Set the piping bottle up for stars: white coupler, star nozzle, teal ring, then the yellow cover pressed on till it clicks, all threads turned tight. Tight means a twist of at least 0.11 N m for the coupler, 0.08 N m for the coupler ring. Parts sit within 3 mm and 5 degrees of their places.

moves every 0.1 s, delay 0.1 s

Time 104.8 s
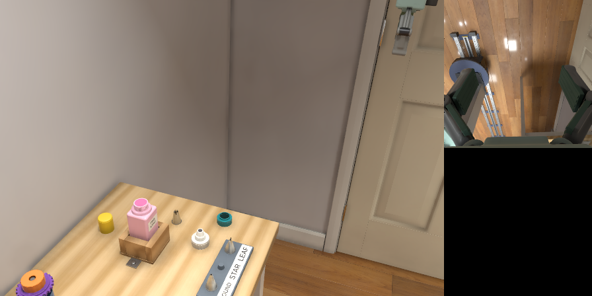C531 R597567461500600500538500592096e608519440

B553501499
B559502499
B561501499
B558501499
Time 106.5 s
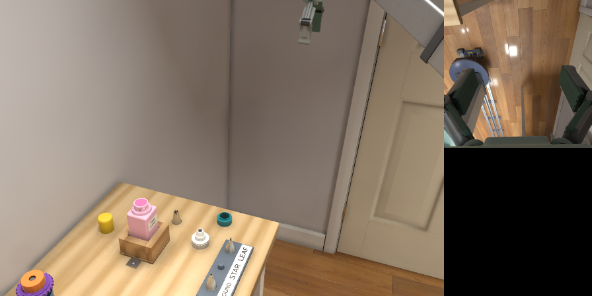C531 R555567478500600500539500592096e564520457

R462532458500495500500
R458540453500494500500
R457546452500494500500
R458550453500494500500
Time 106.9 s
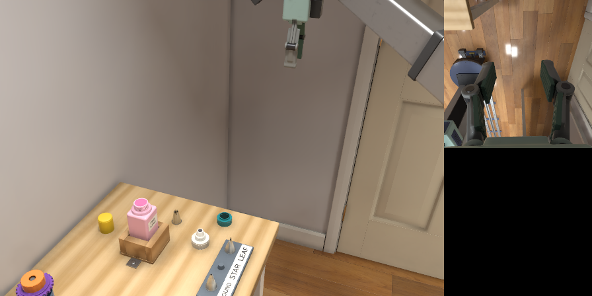C531 R543577466500600500534500594056e555528445

R458551454500494500500
R459553454500494500500
R459553455500494500500
R460555455500495501500
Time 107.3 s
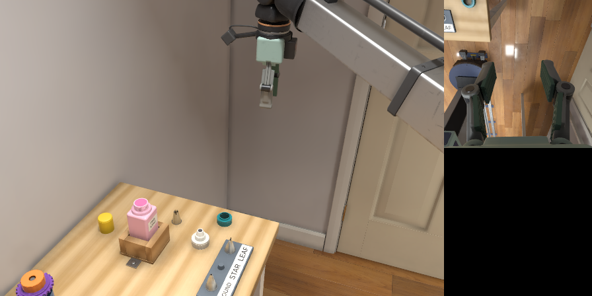C531 R531592452501600500528500596056e543543430

R460554455500495501500
R460554455499494501500
R459553455500494500500
R458552454500494500500
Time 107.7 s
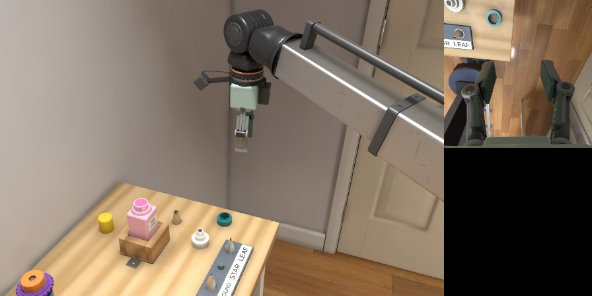C531 R518610437500600500522500598056e532560416

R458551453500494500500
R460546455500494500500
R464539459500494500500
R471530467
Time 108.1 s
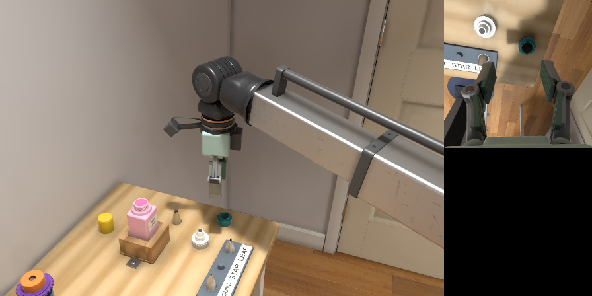C531 R502629420500600500514500599056e520575403

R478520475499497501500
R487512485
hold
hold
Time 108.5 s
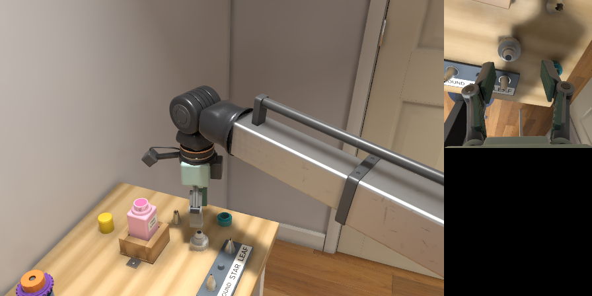C531 R494637411500600500510500599056e513582395

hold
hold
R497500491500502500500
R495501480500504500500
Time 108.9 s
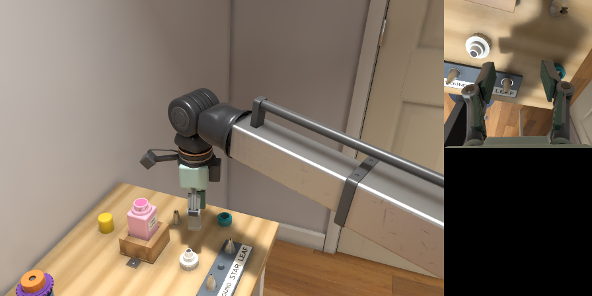C531 R494637410500600500510500599056e513582394

R492504469500507500500
R491507464500509500500
R491509469500509500500
R493509476500507500500
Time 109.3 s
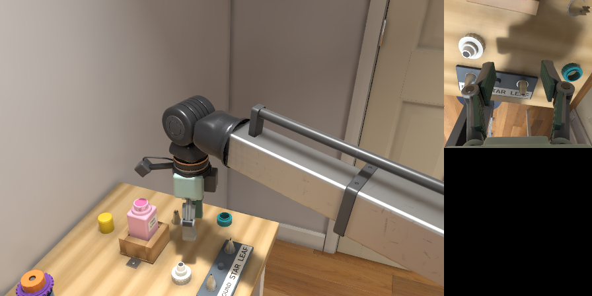C531 R492638402500600500516500599056e511583387

R496506486
hold
hold
hold
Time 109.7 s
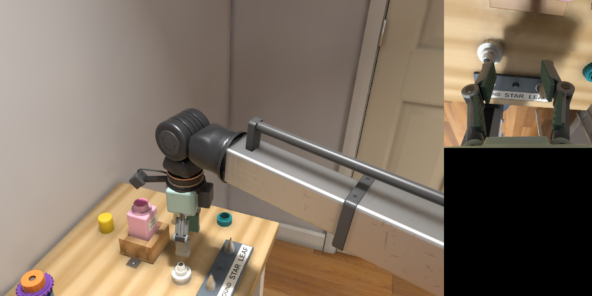C531 R490641396500600500523500597056e510585381

hold
R496497489500498500500
R492495478500497500500
R490498472500496500500
R491503475500496500500
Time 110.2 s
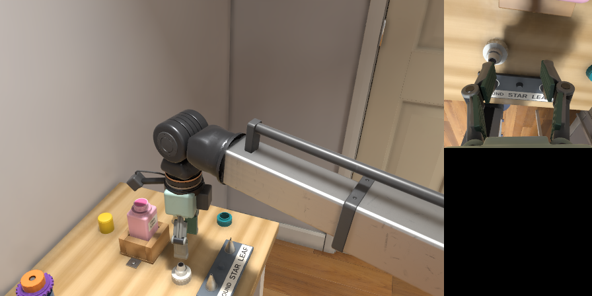C531 R489640393500600500521500598056e509585379

R494505484
hold
hold
hold
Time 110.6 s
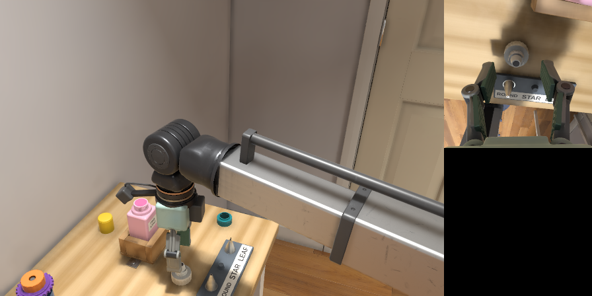C531 R486641386500600500518500598056e507585373

R500509499
R501517499
R501523499
R501523500
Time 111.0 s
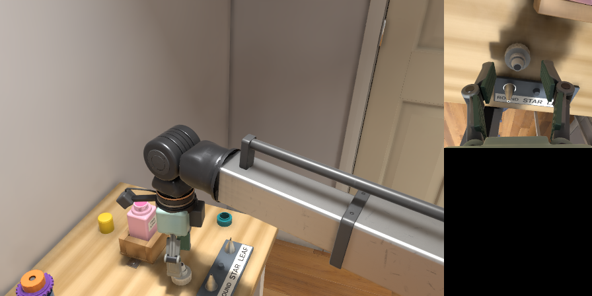C531 R486644386500600500518500598056e507587373

R500520500
R500517500
R500512500
R500508500
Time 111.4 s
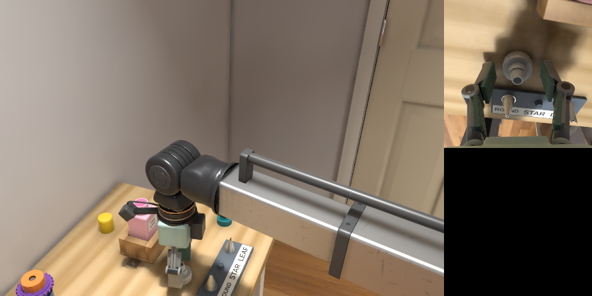C531 R487651386500600500518500598056e508594372

R500505500
hold
hold
R500500500500500500476
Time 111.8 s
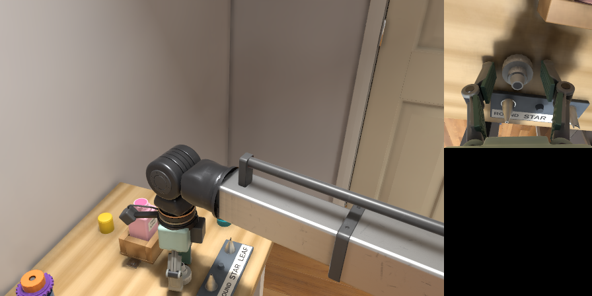C531 R487652386500600500518500598056e508595372

hold
hold
hold
hold
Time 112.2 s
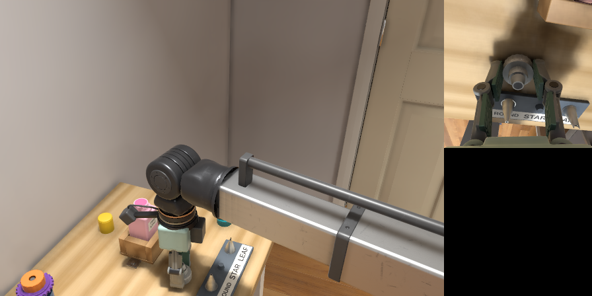C531 R487652386500600500518500598037e508595372

hold
R500493500
R500484501500498500500
R498472502500487500500
R496462504500472500500
R493455507500454500500
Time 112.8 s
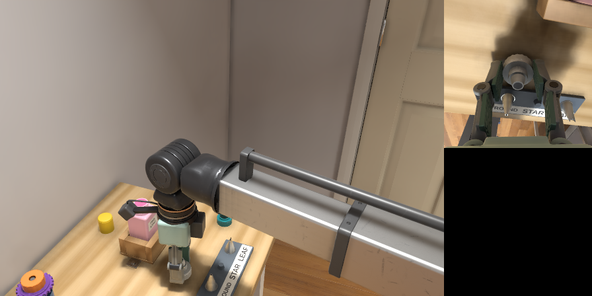C531 R486648386500600500514500599037e507592373

R490451510500441500500
R486450514500433500500
R483451517500430500500
R479454521500429500500
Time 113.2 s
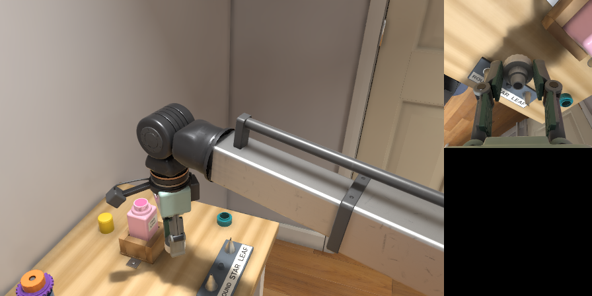C531 R483633389500600500456500590037e504578376

R476457524500428500500
R473464527500428500500
R471472529500428500500
R473485527500428500500
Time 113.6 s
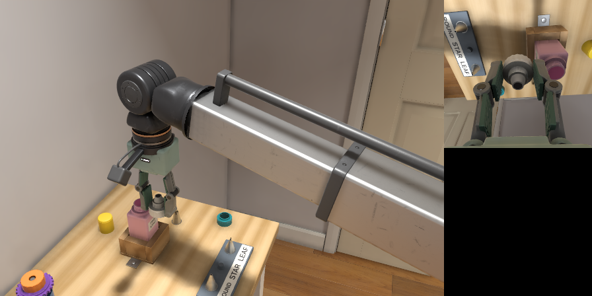C531 R476618396500600500405500530037e496565383

R476495524500430501500
R482503518500441501500
R487506513500456501500
R492505507501474500500
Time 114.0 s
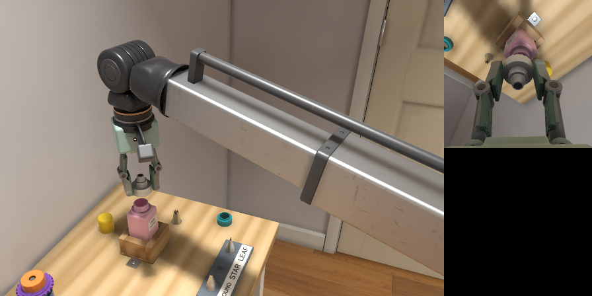C531 R468615404500600500408500461037e488562391

hold
R499501501
hold
hold
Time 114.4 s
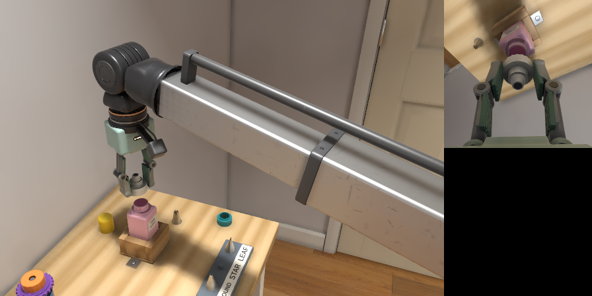C531 R466616406500600500424500435037e486563392

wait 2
R501506499
R503512497
R503516497
R502516498
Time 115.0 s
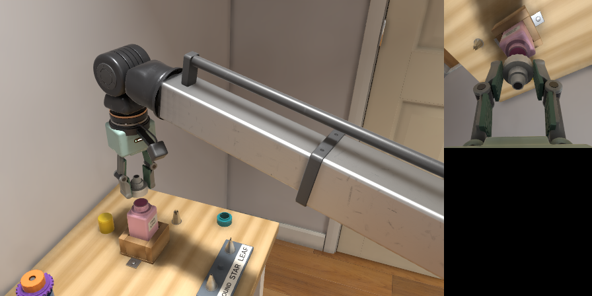C531 R466618406500600500424500435037e486564392

R501514499
R500512500
R500509500
R500506500
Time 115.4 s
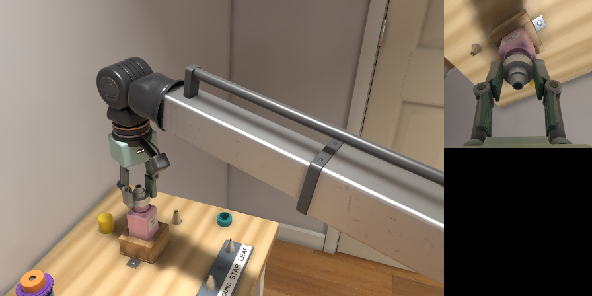C531 R467623406500600500424501435037e487569391

hold
R500502500
hold
hold
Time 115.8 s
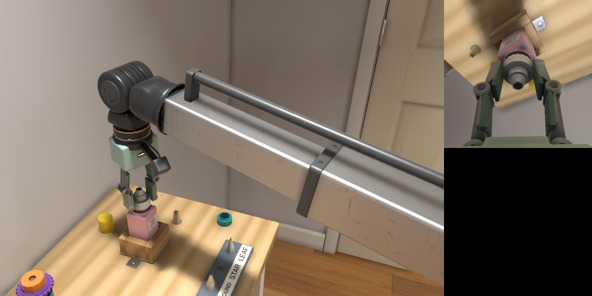C531 R467624406500600500424500435036e487570391

R499502500499517500500
R499502500499535500500
R499502500500555500500
R499502500500567500500
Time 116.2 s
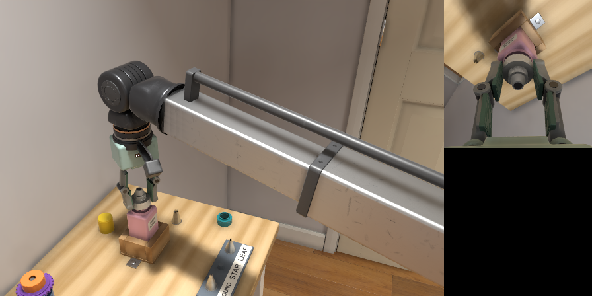C531 R467624406500600500411500454036e487570392

R499502500500574500500
R499502500500576500500
R498502500500577500500
R498502500500578500500
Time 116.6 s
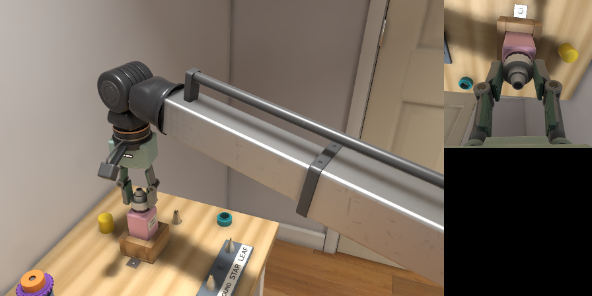C531 R467624406500600500406500533036e487570392

R498502500500578500500
R498502500500578500500
R498502500500578500500
R499502501500578500500
